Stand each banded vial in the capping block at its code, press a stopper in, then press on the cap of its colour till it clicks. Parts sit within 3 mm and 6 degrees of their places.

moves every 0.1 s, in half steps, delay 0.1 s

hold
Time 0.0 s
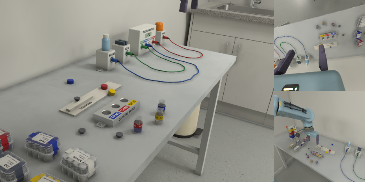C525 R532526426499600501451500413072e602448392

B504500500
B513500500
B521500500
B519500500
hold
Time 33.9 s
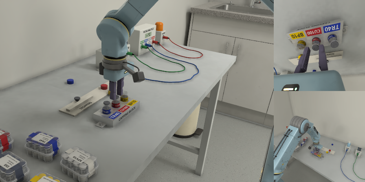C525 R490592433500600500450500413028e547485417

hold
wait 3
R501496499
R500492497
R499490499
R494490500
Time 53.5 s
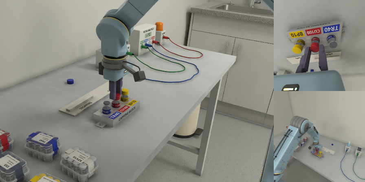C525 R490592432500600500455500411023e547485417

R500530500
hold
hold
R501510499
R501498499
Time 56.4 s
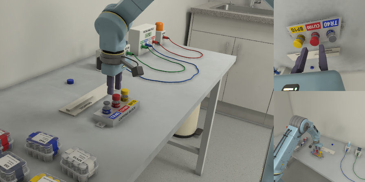C525 R485587436496600502455500411032e547485418

R433508574507500515500
R429512578509500520500
R429512578509500520500
R429512581509500520500
R429514578510500518500
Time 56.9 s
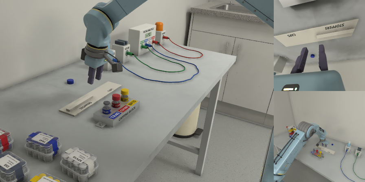C525 R467590457480598510455500411032e542499426

R429512578509502520500
R430512577509500520500
R434514573510500518500
R441516562509500517500
R455520548506500514500
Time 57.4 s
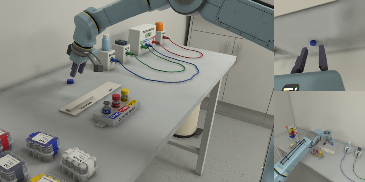C525 R449593477465592518455500411032e536522433

R471526533505500510500
R482522516
R492510506
hold
hold
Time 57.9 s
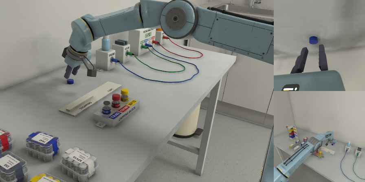C525 R445597482461590519455500411032e534533434

hold
R500510500
R500520500
R500524500
R500522500
R500518500
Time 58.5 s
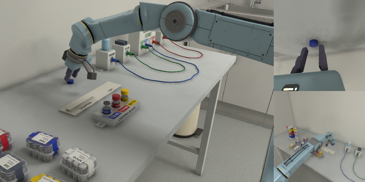C525 R445601482461590520455500411032e534536434

R500512500500500500468
R501504501
hold
R500500503
hold
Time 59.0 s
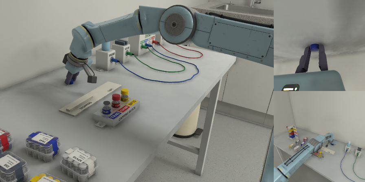C525 R445603482461590520455500411024e534537434

hold
hold
R500488500
R503474497
R511462483500504500500
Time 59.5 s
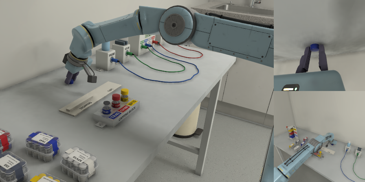C525 R445601482461590520455500411023e534534434

R522458468500506500500
R533462451500508500500
R538476442500508500500
R542484435500510500500
R549486425500510500500
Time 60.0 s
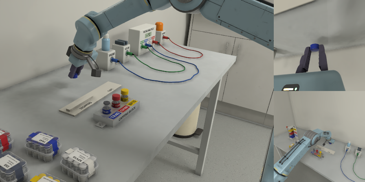C525 R452593471462590522450500414023e538508427

R556486418501512499500
R557488416500512497500
R557488414499512499500
R556488415499512499500
R556486412501512499500
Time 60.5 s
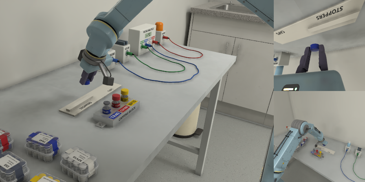C525 R467589449464590526440499420023e541488408

R556486415501512499500
R556488415501512499500
R553492418499512499500
R546496428499510499500
R534508450501508499500
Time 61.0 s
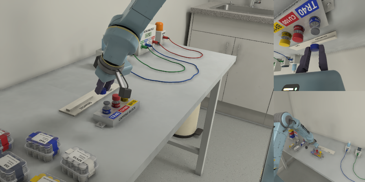C525 R482586426468590530432499427023e544477384

R520514467
R508512486500502500500
hold
hold
hold
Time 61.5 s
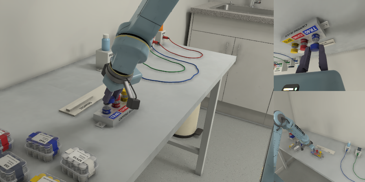C525 R486588420469590531429500429023e544477379

hold
R490504507
R483506515
R485508513
R494508506
R499512501
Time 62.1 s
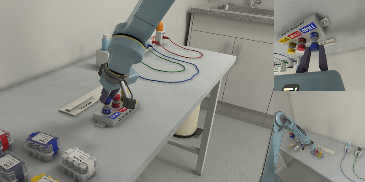C525 R483589422469590531429500429023e542480381

R500518500
R499520501
R499520501
R497524503
R496530504
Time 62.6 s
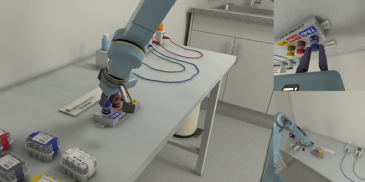C525 R483592422468589531429500429023e540482380

hold
R497524503
R499510501
R500500500
R501490499
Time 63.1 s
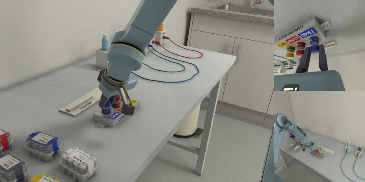C525 R483593422469590532429500429023e540482380

R501484499
R501486499
hold
hold
hold
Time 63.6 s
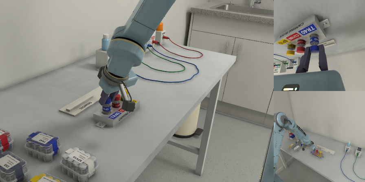C525 R483591422469590531430500429023e541480381

hold
R500510500
R500518500499500499510
R499514499499500499509
R501504499500500500500
R501500499
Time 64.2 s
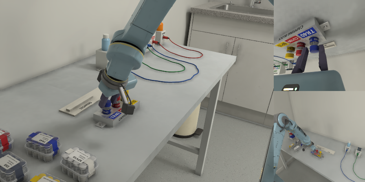C525 R483593422469590531430500429032e540482381

R500500500
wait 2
R499498499
R497492497
R499478499
R503466500499500499540
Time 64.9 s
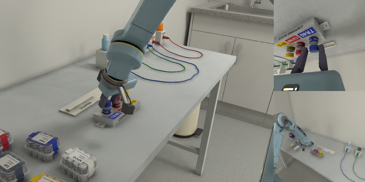C525 R483592422469590531430500429032e541481381

R517460494491500492500e533464534
R531456488483500483500
R542454488480500478500
R548456485477500475500
R550458482474500475500
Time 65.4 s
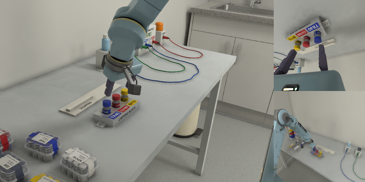C525 R490580419481596520430500429072e552470392

R549460483475500477500
R543466483478500479500
R535472486481500482500
R520484494488500489500
R506496497
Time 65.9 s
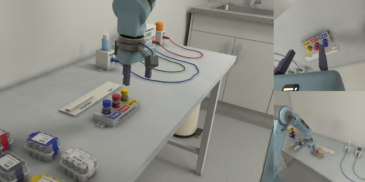C525 R501571415499600501429500429072e560466399

hold
hold
hold
hold
hold
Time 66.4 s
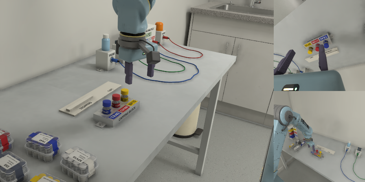C525 R501571415500600500429500429072e560466399

hold
hold
hold
hold
hold
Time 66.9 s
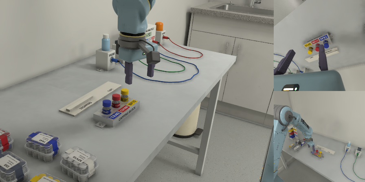C525 R501571415500600500429500429072e560466399

done
